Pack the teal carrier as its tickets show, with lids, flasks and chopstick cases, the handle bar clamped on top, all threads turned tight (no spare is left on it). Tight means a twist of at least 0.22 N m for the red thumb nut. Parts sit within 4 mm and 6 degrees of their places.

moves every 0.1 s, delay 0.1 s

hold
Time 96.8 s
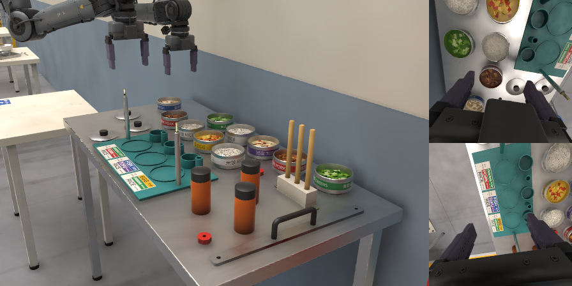C522 R434565568500600500586500551094e352537592 L469582627500600500414500449094e408535694

hold
Re499499493
Re498498488
Re499498488
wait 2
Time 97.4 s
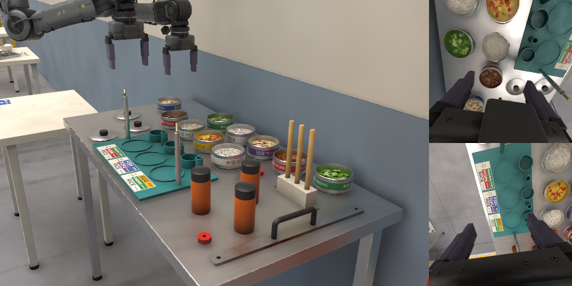C522 R434565568500600500586500551094e351536588 L469582627500600500414500449094e408535694

hold
B500500501
B500500505
B501501511
B502501518
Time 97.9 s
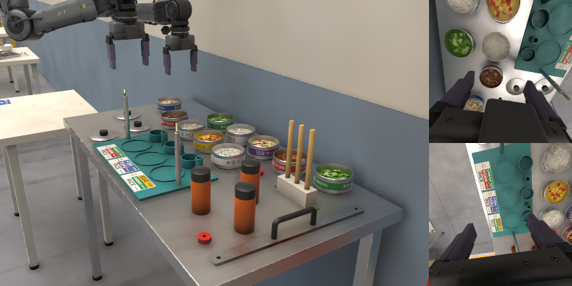C522 R435565569500600500585500552094e351536588 L469582628500600500415500448094e408535694

B502501525
B502501531
B502502538
B503503544
B504503550
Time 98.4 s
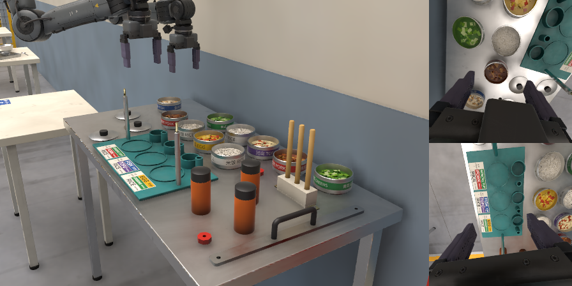C522 R445565576500600500579500562094e359536585 L472582639500600500421500438094e404535697

B504503555
B504503560
B504503564
B504503568
B505504572
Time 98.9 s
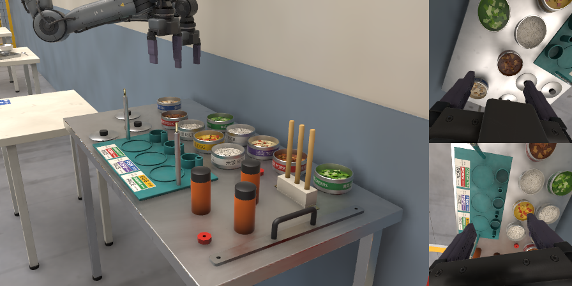C522 R463565596500600500560500580094e378536583 L473582663500600500440500420094e392535702

B505504575
B505504578
B506504580
B506504581
B505504581
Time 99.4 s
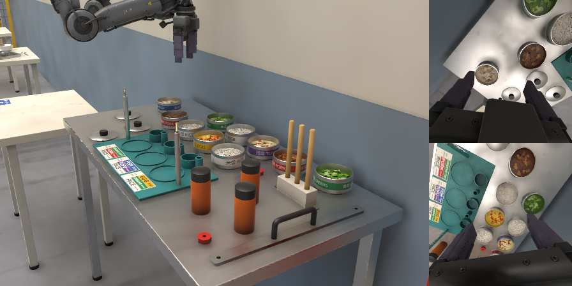C522 R476565621500600500536500593094e396536585 L467582689500600500464500407094e380535704

B505504581
B506504581
B506505581
B505505579
B505504576
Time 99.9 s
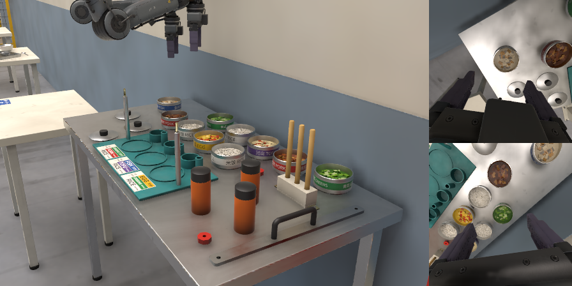C522 R482565657500600500502500600094e421536597 L451582718500600500498500400094e362535701

B505503574
B505503571
B505504567
B504504563
B504503558
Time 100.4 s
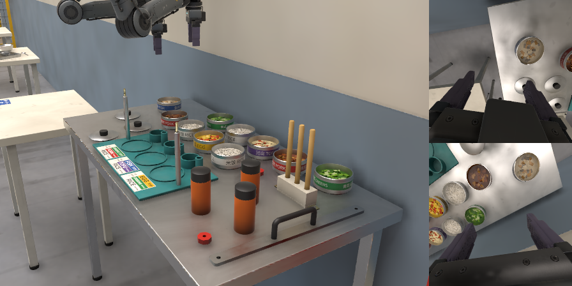C522 R478565682500600500478500597094e433536608 L433582733500600500522500403094e352535696

B504502553
B503502547
B503502541
B502502535
B502502529
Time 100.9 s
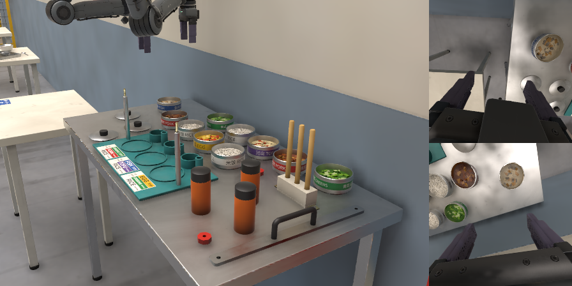C522 R472565700500600500460500592094e441536619 L418582742500600500540500408094e344535690

B502501523
B501501516
B500500509
hold
hold
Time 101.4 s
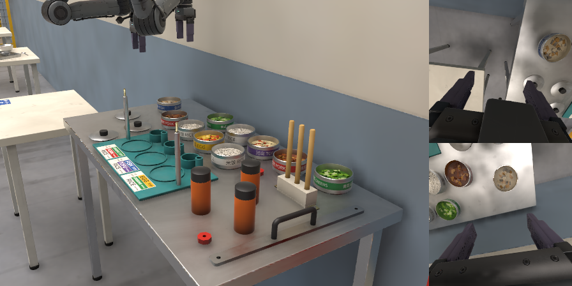C522 R468565706500600500454500589094e444536624 L412582744500600500546500411094e342535688

hold
hold
hold
R503509495500499500500
R507521489500498500500
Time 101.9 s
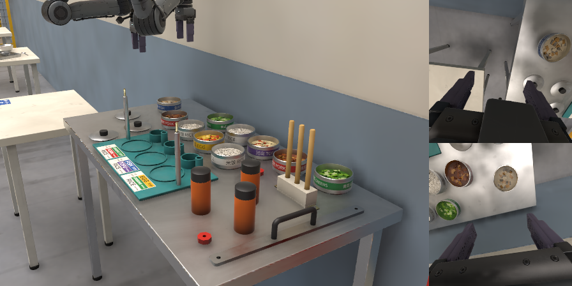C522 R469565706500600500454500589094e444536624 L412582745500600500546500411094e342535688

R511532483500497500500
R514539479500497500495
R515544477500496500500
R515545477500496500486
R515546476500496500500
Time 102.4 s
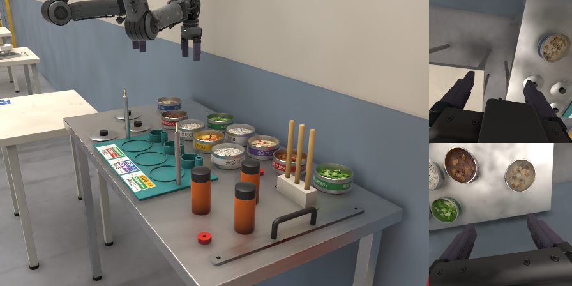C522 R476585696500600500448500586094e438540616 L412582744500600500546500411094e342535688

R516545476500496499477
R516545476500496499500
R516544476500496500490
R515544476500496500500
R517542475500496499485
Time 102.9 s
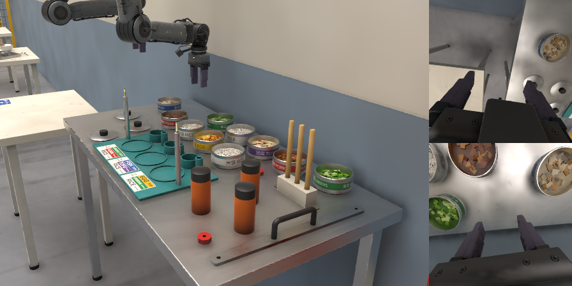C522 R484611682499600500442500581061e432541611 L412582744500600500546500411094e342535688

R521533469500495499500
R524523462501494500482
R527512458501493500500
R529503457500493500492
R531499456500493500500
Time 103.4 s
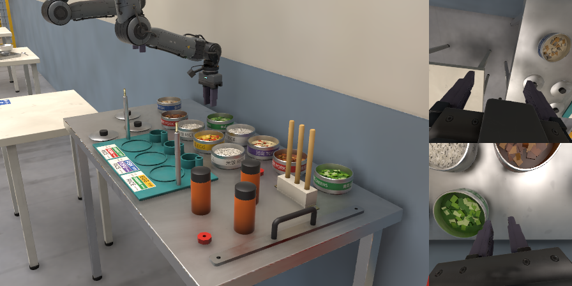C522 R497624662500600500433499574024e432542606 L412582744500600500546500411094e342535688

R530499455500493500500
R528500455500493500500
R529500456499493499500
R530500456499492499500
R530500456500492500500
